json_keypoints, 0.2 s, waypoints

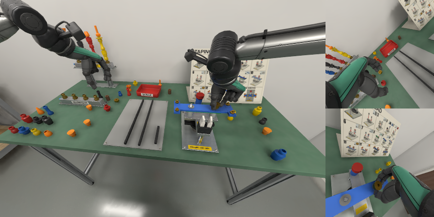R 503 -147 150, -1 0 -100, 68 -73 0, 22, tips 15 28 124, 24 66 125, 6 64 124, -10 42 56, -22 42 51. L 526 305 215, -1 1 -100, -99 17 1, 56, tips 15 -11 125, 24 -82 126, 6 -82 125, -10 -40 66, -22 -39 59. Base. Head 7 31. Camera 164 11 408, 75 10 -65, 12 -99 -2
{"right": {"points": [503.5, -146.6, 270.2, 488.1, -131.6, 150.2, 517.0, -162.3, 150.1], "thumb": [14.7, 27.7, 123.8], "index": [23.6, 66.0, 125.2], "middle": [6.1, 63.7, 124.1], "ring": [-9.7, 42.5, 56.1], "little": [-22.0, 42.0, 50.5]}, "left": {"points": [527.8, 304.1, 334.9, 488.5, 311.3, 215.5, 563.8, 298.3, 214.4], "thumb": [14.8, -10.8, 124.5], "index": [23.7, -82.3, 125.8], "middle": [6.5, -82.2, 125.5], "ring": [-10.0, -40.2, 65.8], "little": [-21.6, -39.3, 59.0]}, "base": [0.0, 0.0, 0.000], "head": [0.121, 0.540]}

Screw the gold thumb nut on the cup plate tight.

{"right": {"points": [504.7, -146.0, 270.8, 482.4, -138.9, 151.0, 524.9, -152.5, 150.6], "thumb": [13.7, 25.7, 123.8], "index": [23.7, 66.3, 125.3], "middle": [6.1, 65.7, 124.1], "ring": [-9.8, 41.9, 56.4], "little": [-21.4, 41.1, 50.9]}, "left": {"points": [528.3, 304.3, 334.9, 489.0, 311.4, 215.5, 564.4, 298.5, 214.4], "thumb": [14.9, -10.9, 124.5], "index": [23.7, -82.5, 125.8], "middle": [6.4, -82.3, 125.5], "ring": [-10.1, -40.1, 65.6], "little": [-21.4, -39.3, 59.1]}, "base": [0.0, 0.1, 0.000]}
